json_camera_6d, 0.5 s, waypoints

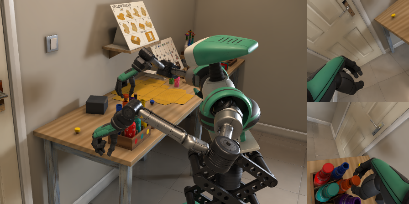R -138 -35 1681, -5 93 36, -96 6 -28, 22, tips 15 26 124, 24 64 126, 7 63 125, -10 42 56, -22 41 51. L -174 182 1241, -5 93 36, 94 17 -30, 13, tips 15 -33 124, 24 -61 125, 6 -61 125, -10 -40 66, -21 -40 59. Base. Camera 822, 5 -93 -36
{"right": {"position": [-0.138, -0.035, 1.681], "rotation": [0.280, 0.356, -0.891, -0.959, 0.059, -0.278], "gripper": 0.022, "thumb": [0.015, 0.026, 0.124], "index": [0.024, 0.064, 0.126], "middle": [0.007, 0.063, 0.125], "ring": [-0.010, 0.042, 0.056], "little": [-0.022, 0.041, 0.051]}, "left": {"position": [-0.174, 0.182, 1.241], "rotation": [0.343, -0.321, 0.883, 0.938, 0.171, -0.303], "gripper": 0.013, "thumb": [0.015, -0.033, 0.124], "index": [0.024, -0.061, 0.125], "middle": [0.006, -0.061, 0.125], "ring": [-0.010, -0.040, 0.066], "little": [-0.021, -0.040, 0.059]}, "base": [0.000, 0.000, 0.000]}

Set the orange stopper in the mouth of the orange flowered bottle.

{"right": {"position": [-0.140, -0.015, 1.690], "rotation": [0.280, 0.354, -0.892, -0.959, 0.060, -0.278], "gripper": 0.008, "thumb": [0.017, 0.041, 0.121], "index": [0.023, 0.055, 0.123], "middle": [0.006, 0.058, 0.123], "ring": [-0.010, 0.042, 0.056], "little": [-0.021, 0.041, 0.052]}, "left": {"position": [-0.174, 0.182, 1.241], "rotation": [0.343, -0.320, 0.883, 0.938, 0.170, -0.303], "gripper": 0.013, "thumb": [0.015, -0.033, 0.124], "index": [0.024, -0.061, 0.125], "middle": [0.006, -0.061, 0.125], "ring": [-0.010, -0.040, 0.066], "little": [-0.021, -0.040, 0.059]}, "base": [0.000, 0.000, 0.000]}
